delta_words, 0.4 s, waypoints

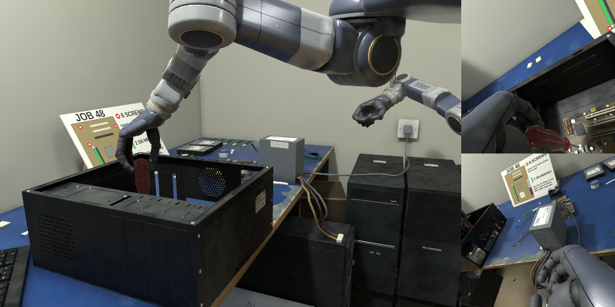R 464 194 1226, -31 49 -81, -86 22 46, 7, tips 17 31 106, 18 63 108, 6 44 74, -10 40 66, -21 39 59. L -209 226 817, 2 100 -7, 99 -3 -15, 23, tips 14 -29 124, 20 -66 125, 4 -67 125, -13 -62 121, -28 -65 109. Base. Camera 411, 0 24 97, 100 2 0

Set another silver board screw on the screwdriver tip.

R away 1i499501500m500500500r500500500l500500500 L right 1 down 2 near 1 cw 35 close 15t504462482i500521493m502517492r500500500l500499500 B500500500
